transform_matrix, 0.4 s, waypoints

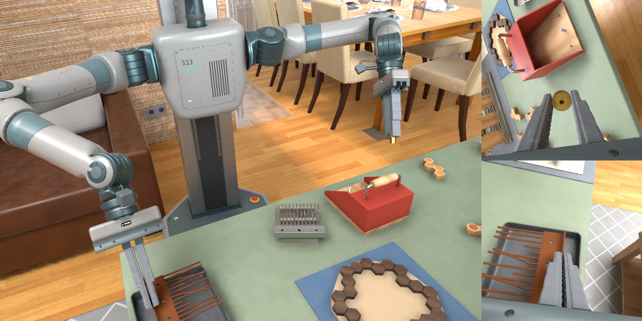R 804 -267 81, 63 10 -77, 17 -99 0, 2. L 529 442 143, 60 -24 -77, -76 14 -64, 29. Camera 1260 -182 653, -81 20 -55, 28 96 -7
right matrix: 0.757 0.168 0.631 0.804 0.132 -0.986 0.105 -0.267 0.640 0.004 -0.768 0.081; gripper: 0.002
left matrix: -0.258 -0.758 0.599 0.529 -0.961 0.140 -0.237 0.442 0.096 -0.637 -0.765 0.143; gripper: 0.029

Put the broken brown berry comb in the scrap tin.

right matrix: 0.754 0.159 0.638 0.806 0.123 -0.987 0.102 -0.273 0.646 0.002 -0.763 0.069; gripper: 0.000
left gripper: 0.023
